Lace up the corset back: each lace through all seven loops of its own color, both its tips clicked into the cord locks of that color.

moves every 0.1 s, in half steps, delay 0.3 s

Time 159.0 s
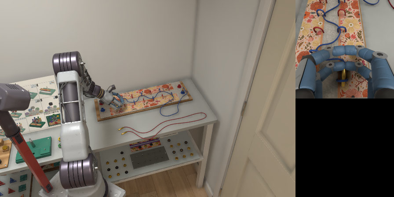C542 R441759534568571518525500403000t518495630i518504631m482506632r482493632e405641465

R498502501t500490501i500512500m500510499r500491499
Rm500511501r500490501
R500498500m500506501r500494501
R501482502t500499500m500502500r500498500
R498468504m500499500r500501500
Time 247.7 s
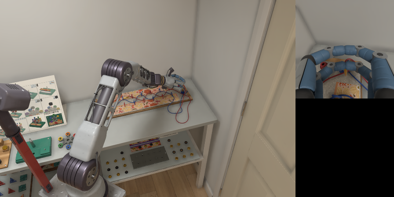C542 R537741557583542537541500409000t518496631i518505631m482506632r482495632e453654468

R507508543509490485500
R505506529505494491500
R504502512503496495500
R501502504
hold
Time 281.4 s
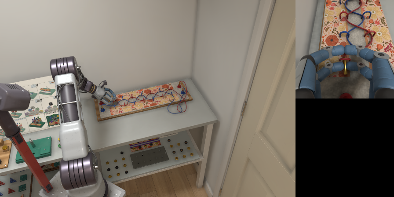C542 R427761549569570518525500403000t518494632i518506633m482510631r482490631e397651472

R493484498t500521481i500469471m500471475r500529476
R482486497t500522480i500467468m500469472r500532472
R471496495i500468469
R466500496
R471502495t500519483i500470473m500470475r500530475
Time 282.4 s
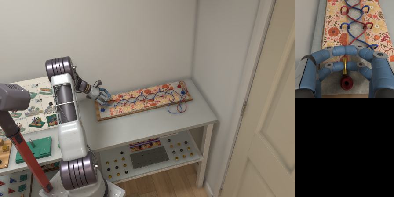C542 R420760547569570518525500403000t518495630i518505630m482509631r482491631e393650470

R502500499i500506501m500505501r500496501
R508496501t500500501i500501501m500501501
R517492505i500499500
R529494508t500501500
R537496508
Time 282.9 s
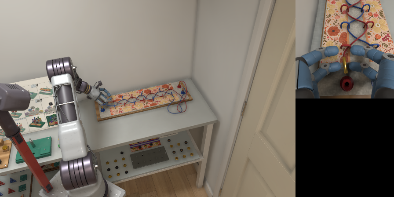C542 R420761547569570518525500403020t518482630i518518630m482516630r482484630e393651471

R528498506t500501500i500499500
hold
R500500500t500501500i500499500
Ri500499500
Rt500502500i500498500m500498500r500502500
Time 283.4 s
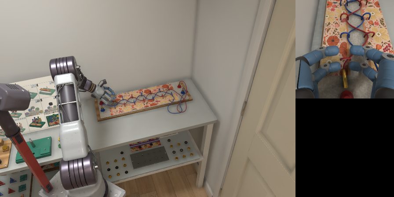C542 R427760549569571517525500403018t518483631i518517630m482516631r482484631e397650471

R498506504t500505500i500495500m500495500r500505500
R498512507m500495500r500505500
R499512506t500504500i500495500m500495500r500505500
Rt500503500i500495500m500495500r500505500
R500502500t500503500i500495500m500495500r500505500
Rt500504500i500495500m500495500r500505500
Rt500504500i500495500m500495500r500505500
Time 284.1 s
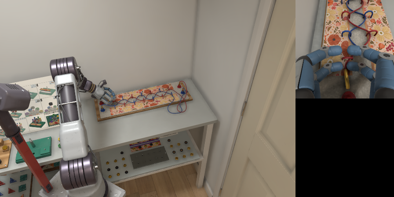C542 R426762550569570517525500403007t518489631i518512631m482511631r482489631e397651472

Rt500504500i500495500m500494499r500506499
Rt500505500i500495500m500496499r500506499
Rt500505499i500494499m500498498r500502498
Rt500506498m500498498
Rt500504496i500493495m500493496r500507496
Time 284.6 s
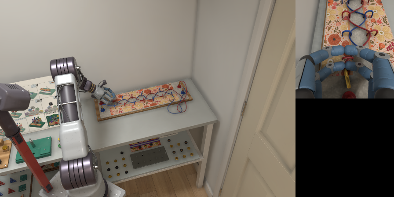C542 R426761550569570518525500403000t518493631i518506631m482507632r482492632e397651472

Rt500511491i500483487m500483489r500517489
R500500500t500518485i500473477m500473479r500527479
R499490498t500522480i500468469m500468470r500533470
R496478498
R496466498
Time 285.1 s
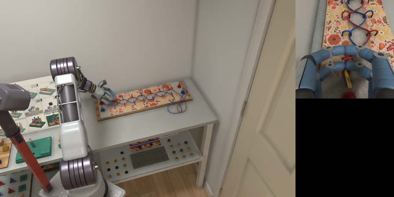C542 R426762550569571518525500403000t518495631i518505632m482507631r482493631e397651472

R494460499
R488454497
R481456495502498499500
R479466496502486493500
R482478499504474486500m500468470
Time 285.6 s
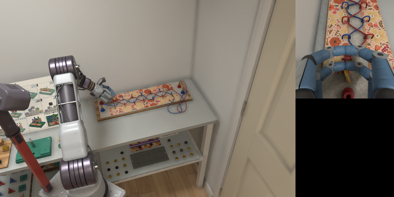C542 R426757549569570518525500403000t518496630i518505631m482506631r482493631e397648470

R483488501506466485500
R483490501508464484500
R482490499509464485500
R482490499509466485500
R484490500512466486500
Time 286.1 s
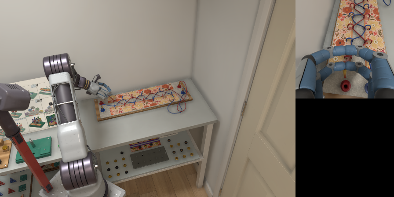C542 R421748549570564530540500408000t518496630i518505631m482506631r482494631e394642464

R483490498512464486500
R482490499513464487500
R482490499513464487500
R483490498514464489500
R482488497515464490500
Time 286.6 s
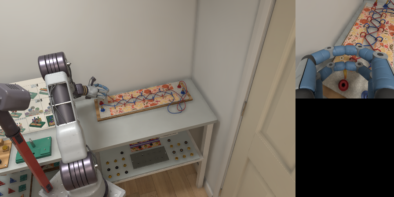C542 R417746550566552554564500423000t518496630i518505631m482506631r482494632e393638460

R482490497515464490500
R482492497515464490500
R483490498517464492500
R483490498516464495500
R483492495516464495500
